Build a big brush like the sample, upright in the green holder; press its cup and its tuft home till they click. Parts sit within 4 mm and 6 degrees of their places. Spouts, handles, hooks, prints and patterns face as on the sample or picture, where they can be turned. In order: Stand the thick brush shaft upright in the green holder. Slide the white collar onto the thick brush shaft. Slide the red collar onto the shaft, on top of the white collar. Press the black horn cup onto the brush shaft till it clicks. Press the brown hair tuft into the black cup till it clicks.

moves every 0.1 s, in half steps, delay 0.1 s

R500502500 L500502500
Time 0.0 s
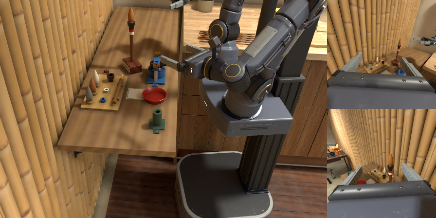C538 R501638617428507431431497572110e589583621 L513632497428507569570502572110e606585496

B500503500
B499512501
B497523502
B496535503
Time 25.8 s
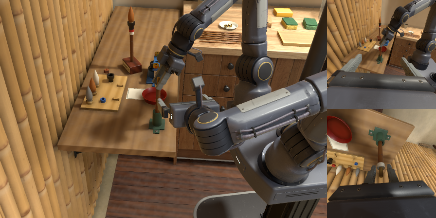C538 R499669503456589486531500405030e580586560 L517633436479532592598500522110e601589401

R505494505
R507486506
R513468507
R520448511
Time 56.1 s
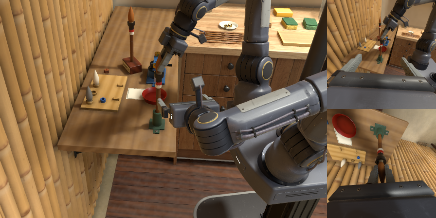C538 R501652503457589486530500405017e586586563 L517633436479532592598500522110e601589401

R501524502
R503530505
R503536505501500498492
R503542505501500496492
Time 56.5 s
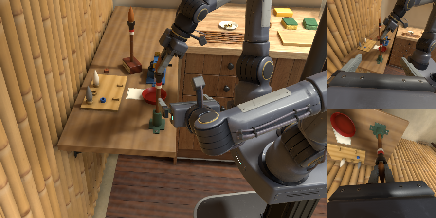C538 R501653503455588486531500405015e586586563 L517633435479532592598500522110e600589401

R500546506502500494492
R500548506
R500550506
R500548506
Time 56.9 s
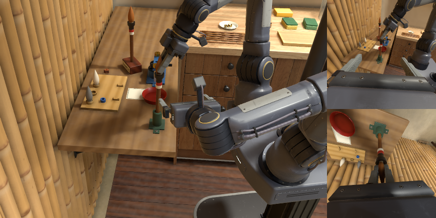C538 R501653503453587485531500405015e586586563 L517633436479532592598500522110e600589401

R500536506
R500524506
R500514506
R501506504
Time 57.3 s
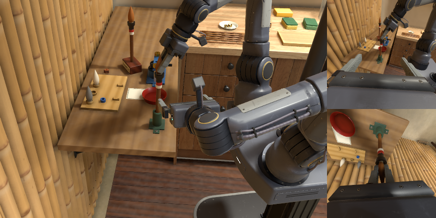C538 R501653503454588485531500405015e586587563 L517634436479532592598500522110e601589401

R503504505
hold
hold
R503504503501500498534
R503504503
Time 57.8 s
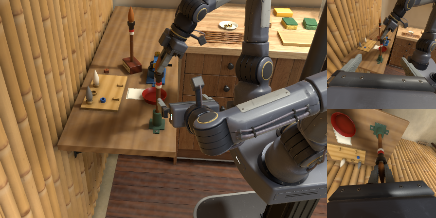C538 R500653503455588486531500405015e586586563 L517633436479532592598500522110e601589401

hold
hold
hold
hold
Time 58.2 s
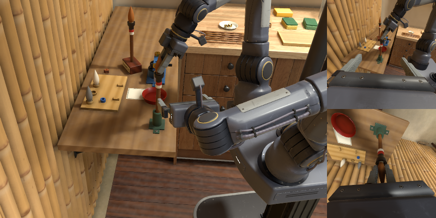C538 R501653503456589486531500405034e586586563 L517633436479532592598500522110e601589401

hold
hold
R503498505
R509492506
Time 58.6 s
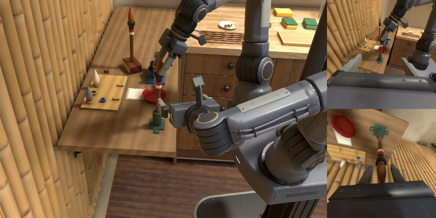C538 R501653503456589486530500405049e586586563 L517633436479532592598500522110e601589401

R518478509
R530462512
R539448516
R547436518
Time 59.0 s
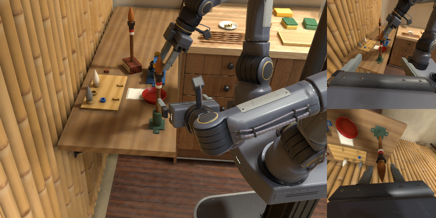C538 R507645505456589486531500405049e591588567 L517633436479532592598500522110e601589401

R549436519
R543444517
R534458513
R522472510
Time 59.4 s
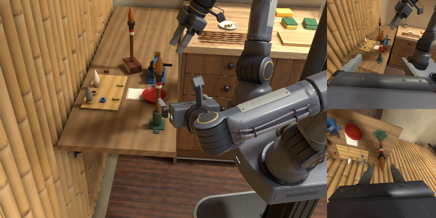C538 R516632508456589486531500405049e597591573 L517633436479532592598500522110e601589401

R513486507
hold
hold
hold
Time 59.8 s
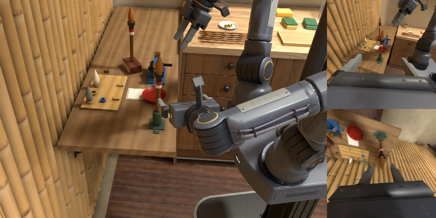C538 R517630508456589486531500405049e598591574 L517633436479532592598500522110e601589401

hold
R501502502
hold
hold
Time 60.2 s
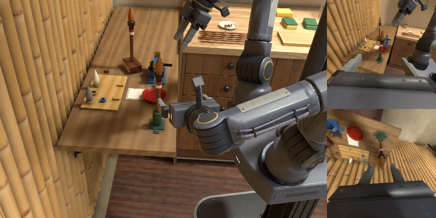C538 R517630508456589486531500405049e598591574 L517633436479532592598500522110e601589401

hold
hold
hold
hold
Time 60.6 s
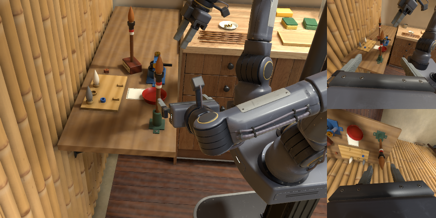C538 R517630508456589486531500405049e598591574 L517633436479532592598500522110e601589401

done
